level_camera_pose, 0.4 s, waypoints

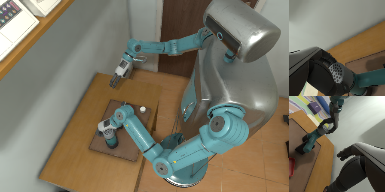R -152 840 693, -31 95 -2, -49 -18 -86, 96, tips 15 -12 123, 21 106 124, 4 106 125. L -196 929 408, 0 100 0, 98 0 18, 49, tips 15 -14 125, 21 -79 125, 3 -78 125. Base. Camera 1107, 0 82 57, 100 0 0
R462710423469595498451482414096t500500500i500500500m500500500 L451732352500600500598500518049t500500500i500500500m500500500 B500500500

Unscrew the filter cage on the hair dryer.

L451732352500600500574500567035t504457486i499529492m501517495
